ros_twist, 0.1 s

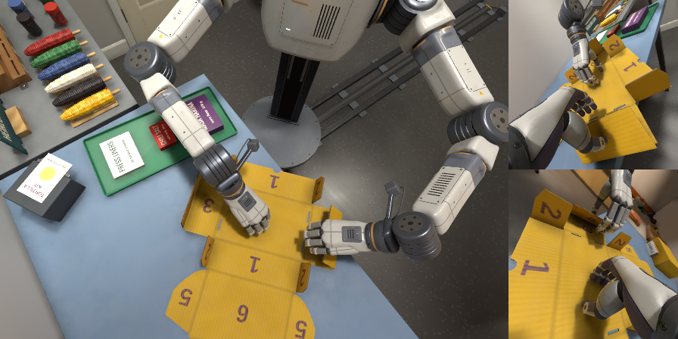R 611 -18 817, 0 0 -100, 45 89 0, 45, tips 15 16 124, 21 77 125, 4 75 125, -13 77 122, -28 79 109. L 624 168 854, 3 -14 -99, -18 97 -14, 54, tips 16 -8 123, 21 -77 125, 4 -77 125, -13 -77 121, -28 -80 109. Base. Camera 766 -9 1537, -36 -5 -93, -26 96 5

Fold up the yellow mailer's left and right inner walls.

right_twist: {linear: {x: 0.000, y: 0.000, z: 0.000}, angular: {x: 0.00, y: 0.00, z: 0.00}}
right_gripper: {position: 0.030}
right_thumb: {thumb_x: 0.000, thumb_y: -0.009, thumb_z: 0.004}
right_index: {index_x: 0.002, index_y: 0.011, index_z: 0.001}
right_middle: {middle_x: 0.000, middle_y: 0.000, middle_z: 0.000}
right_ring: {ring_x: 0.000, ring_y: 0.000, ring_z: 0.000}
right_little: {little_x: 0.000, little_y: 0.000, little_z: 0.000}
left_twist: {linear: {x: 0.005, y: -0.042, z: -0.033}, angular: {x: -0.18, y: -0.05, z: 0.18}}
left_gripper: {position: 0.036}
left_thumb: {thumb_x: -0.003, thumb_y: -0.012, thumb_z: -0.003}
left_index: {index_x: 0.000, index_y: 0.000, index_z: 0.000}
left_middle: {middle_x: 0.000, middle_y: 0.000, middle_z: 0.000}
left_ring: {ring_x: 0.000, ring_y: 0.000, ring_z: 0.000}
left_little: {little_x: 0.000, little_y: 0.000, little_z: 0.000}
cmd_vel: {linear: {x: 0.000, y: 0.000}, angular: {z: 0.00}}
